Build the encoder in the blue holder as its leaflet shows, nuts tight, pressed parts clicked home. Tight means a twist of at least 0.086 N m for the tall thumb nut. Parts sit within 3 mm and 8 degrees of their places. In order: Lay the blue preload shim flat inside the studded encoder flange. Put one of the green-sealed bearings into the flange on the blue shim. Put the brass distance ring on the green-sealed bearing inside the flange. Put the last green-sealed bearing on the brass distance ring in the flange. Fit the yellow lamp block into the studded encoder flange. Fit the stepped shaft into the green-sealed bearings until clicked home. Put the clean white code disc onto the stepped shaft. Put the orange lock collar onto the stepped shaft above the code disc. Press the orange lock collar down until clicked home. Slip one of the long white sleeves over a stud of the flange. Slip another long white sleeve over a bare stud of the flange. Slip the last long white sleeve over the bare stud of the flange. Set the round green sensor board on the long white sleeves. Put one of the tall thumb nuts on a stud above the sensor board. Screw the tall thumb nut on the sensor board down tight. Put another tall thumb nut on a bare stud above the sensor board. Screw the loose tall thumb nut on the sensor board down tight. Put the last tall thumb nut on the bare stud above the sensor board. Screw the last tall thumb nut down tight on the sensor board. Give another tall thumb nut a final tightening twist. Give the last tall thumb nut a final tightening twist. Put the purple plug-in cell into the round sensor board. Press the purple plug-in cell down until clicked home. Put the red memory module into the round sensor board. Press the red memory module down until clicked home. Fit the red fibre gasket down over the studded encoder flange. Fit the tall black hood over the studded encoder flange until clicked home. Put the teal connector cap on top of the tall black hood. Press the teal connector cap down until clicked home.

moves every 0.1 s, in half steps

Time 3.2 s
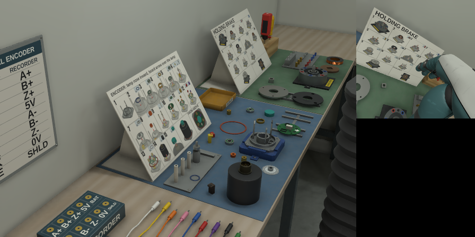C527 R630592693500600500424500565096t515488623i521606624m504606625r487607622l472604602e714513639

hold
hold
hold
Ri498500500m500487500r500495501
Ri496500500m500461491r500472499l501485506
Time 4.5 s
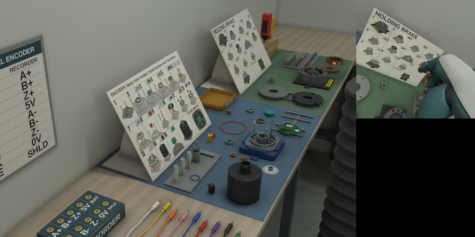C527 R630591693500600500424500565072t515488623i515605624m506544575r490540567l479538562e714513639

Rl500501498 B498514517
B496524528
B495532536
B493539545
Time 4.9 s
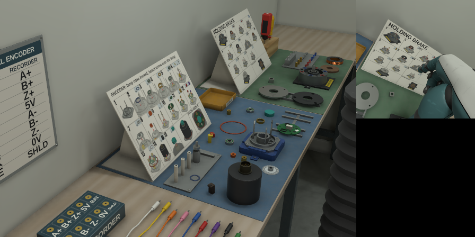C527 R615591683500600500419500559072t515488623i515605624m506544575r490540566l479539560e702512634

B492546553
B490550559
B489555564
B488558569
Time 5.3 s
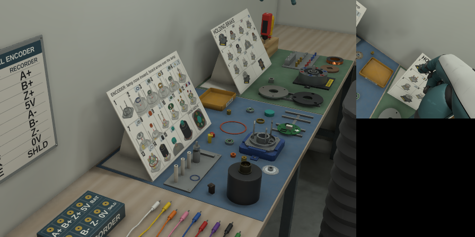C527 R583592652500600500410500544072t515488623i515606624m506544575r490540566l479539560e678512620

B488559570
B487561572
B488559570
B488559569
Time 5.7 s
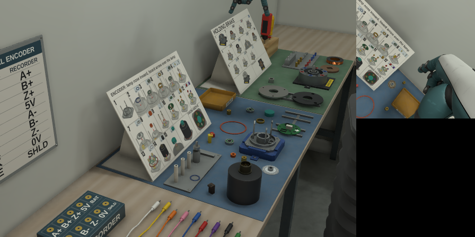C527 R552591609500600500403500525072t515488623i515606624m506544575r490540566l479539560e652513598

B489556565
B490551560
B491545554
B493539547
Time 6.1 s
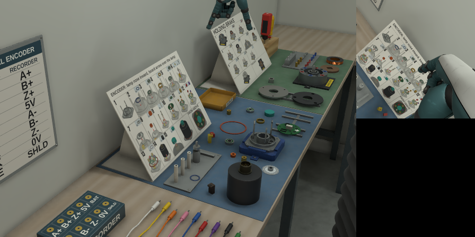C527 R533591567500600500400500506072t515488623i515606624m506544575r490540566l479539560e634513575

B495532538
B496524528
B497516518
B499508509
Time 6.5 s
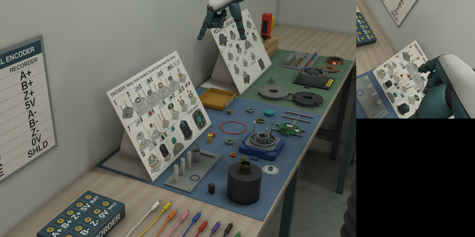C527 R527591546500600500400500498072t515488623i515606624m506544575r490540566l479539560e626513563

hold
hold
hold
hold
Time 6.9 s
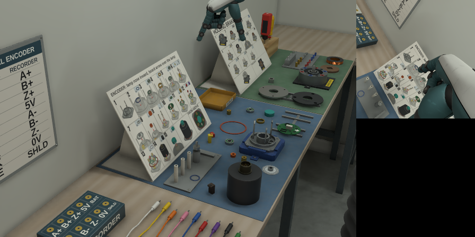C527 R527591546500600500400500497072t515488623i515606624m506544575r490540566l479539560e625513562

hold
hold
hold
hold
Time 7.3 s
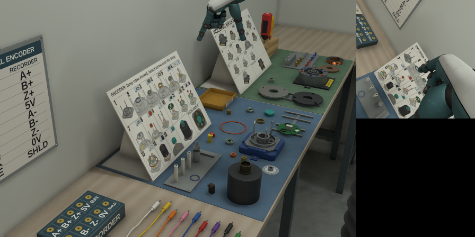C527 R527591545500600500400500497072t515488623i515606624m506544575r490540566l479539560e625513561

hold
hold
hold
R500498497
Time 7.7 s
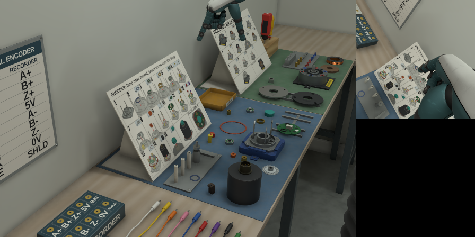C527 R527591545500600500400500497072t515488623i515606624m506544575r490540566l479539560e625513562

R500500497502498501500
R499500502
R497502503502496501500
R495504506502496504500
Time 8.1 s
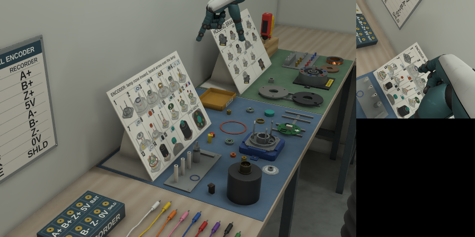C527 R526592546499600501400499495072t515488623i515606624m506544575r490540566l479539560e625514563

R495504506502496504500
R497506507502494504500
R495506509503494505500
R494508511505494507500
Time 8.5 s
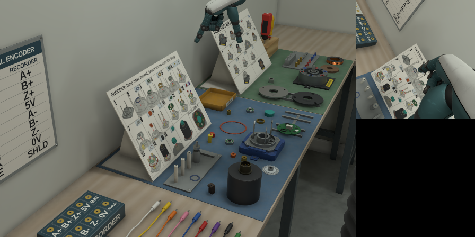C527 R525594548496600502400496492072t515488623i515606624m506544575r490540566l479539560e626519568

R493510512505494507500
R493512512505492507500
R492512514504492508500
R492512514505494509500
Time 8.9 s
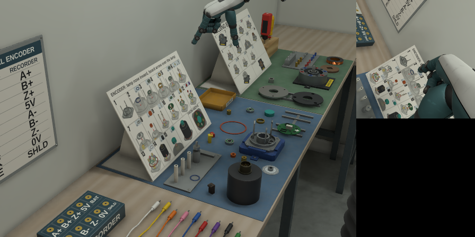C527 R523597551491599505401491486072t515488623i515606624m506544575r490540566l479539560e626526575

R492514514505494509500
R492516514506492512500
R490516515506492512500
R489518517507494513500
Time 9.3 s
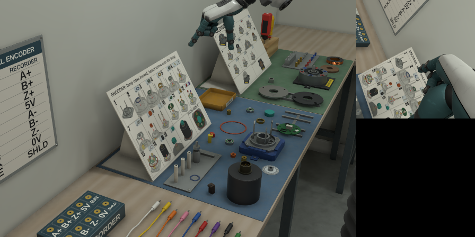C527 R521600555482598508403484481072t515488623i515606624m506544575r490540566l479539560e627537582

R489520517507496513500
R490522515507496516500
R492522517507496516500
R493522515507496516500
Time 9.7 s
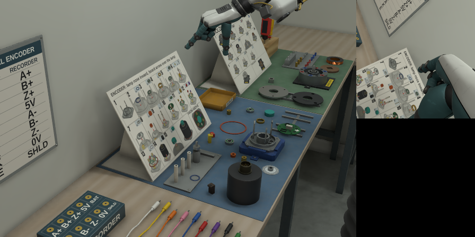C527 R518605559472595512406475477072t515488623i515606624m506544575r490540566l479539560e629552589

R493522515509498518500
R496524515511498519500
R497524513509500520500
R497526513509502520500
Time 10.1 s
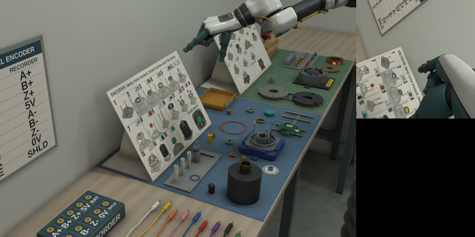C527 R517610563459590518410464474072t515488623i515606624m506544575r490540566l479539560e633570593

R500526513509504520500
R501526511511506522500
R504524508511506522500
R507520508511508522500e521596486
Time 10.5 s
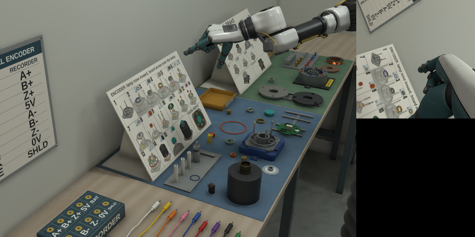C527 R517615567447581526416453474072t515488623i515606624m506544575r490540566l479539560e637590592

R502506507508510525500e520592478
R496484505505512529500
R493470502501512534500
R494462498500510536500
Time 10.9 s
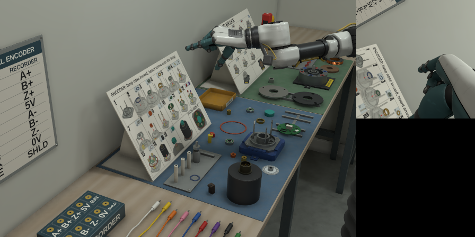C527 R517613569434568533425437479072t515488623i515606624m506544575r490540566l479539560e640608587

R495462496501510534500
R498464496501512534500
R500464500500516536500
R502464501500520536500
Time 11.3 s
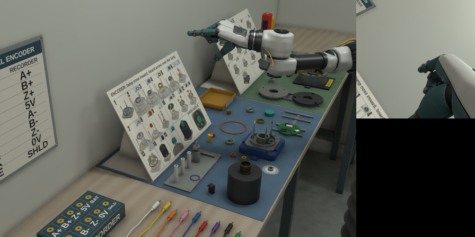C527 R516606569424552538439423484072t515488623i515606624m506544575r490540566l479539560e640620581

R503464503500522536500
R507466498500522536500
R509468492501522534500
R511468486501522534500
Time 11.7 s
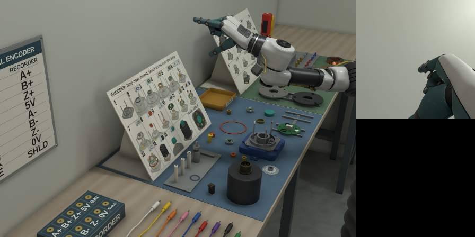C527 R518598570420530552461408493072t515488623i515606624m506544575r490540566l479539560e637634569

R511468480501520534500
R513470474501518534500
R512472469502516532500
R513474462502516532500
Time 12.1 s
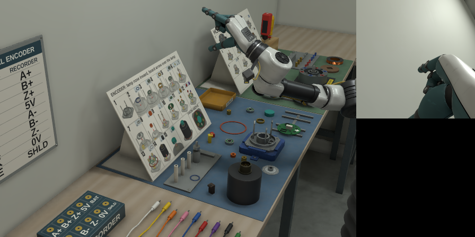C527 R520593567422513562481402497072t515488623i515606624m506544575r490540566l479539560e631644556

R512472456503514531500
R512472450505514529500
R510472446505512529500
R511470445502514530500
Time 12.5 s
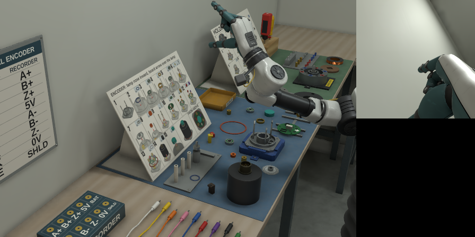C527 R523586557429494570505400496072t515488623i515606624m506544575r490540566l479539560e624650541

R522462469492522532500
R537466514477530532500
R542486557462534526500
R527520578448532517500
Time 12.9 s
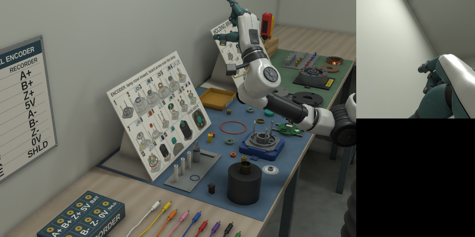C527 R530581559446492584526404507072t515488623i515606624m506544575r490540566l479539560e615651530

R498560576437524506500
R471592559430516498500
R456610536432510492500
R451614517435508489500
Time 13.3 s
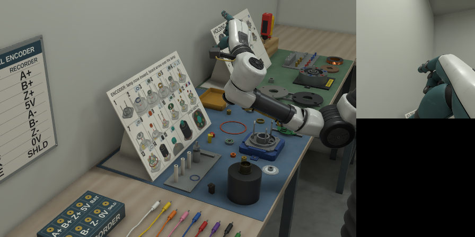C527 R526599572458531585530416546072t515488623i515606624m506544575r490540566l479539560e606649523

R455614502436508487500
R460610486440506485500
R466604472444504483500
R470596461447504483500
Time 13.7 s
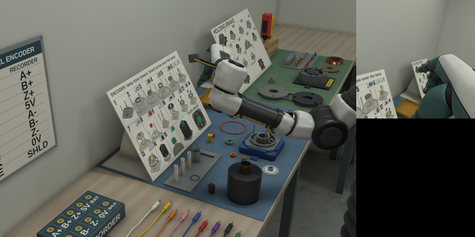C527 R517624570466568566526440575072t515488623i515606624m506544575r490540566l479539560e598645515

R475586452450504483500
R480578445454502481500
R484570441457502481500
R488558442461500482500
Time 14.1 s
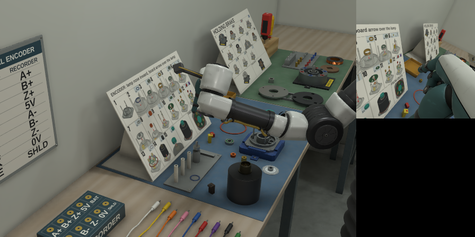C527 R513643558478589539521465591072t515488623i515606624m506544575r490540566l479539560e591640509

R492550440465500482500
R495544439468500482500
R496536441473498483500
R497532446476498486500
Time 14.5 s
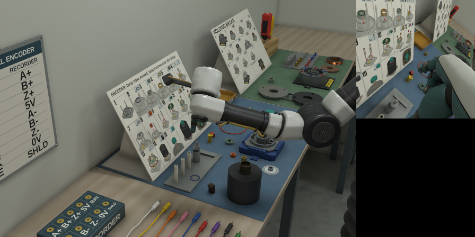C527 R511654545490598518518484597072t515488623i515606624m506544575r490540566l479539560e587636504

R497528449477498487500
R498522455480498489500
R497518462486498492500
R499516469489498494500
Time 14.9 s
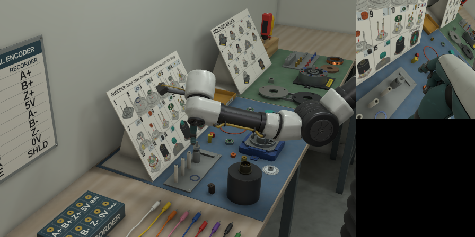C527 R511660535498600504516496599072t515488623i515606624m506544575r490540566l479539560e585634501

R499510476493498497500
R500504484
R500500490497500500500
hold
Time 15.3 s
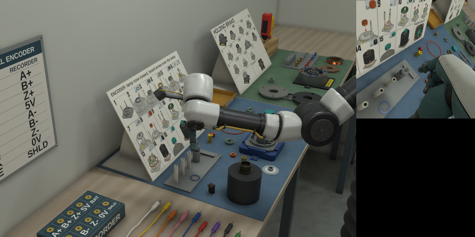C527 R510662532500600500515500599072t515488623i515606624m506544575r490540566l479539560e585633499

hold
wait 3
R505494497
hold
hold
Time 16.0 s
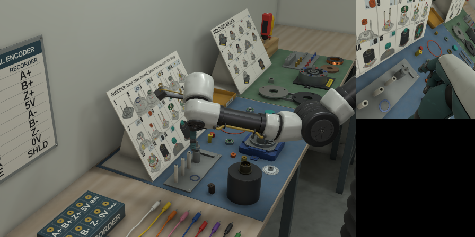C527 R511661531500600500515500599072t515488623i515606624m506544575r490540566l479539560e585633499

hold
R501498498t500509502i500491502
R501502498t500512501i500489501
R501506498t500512501i500487501
R504510498t500509498i500488493
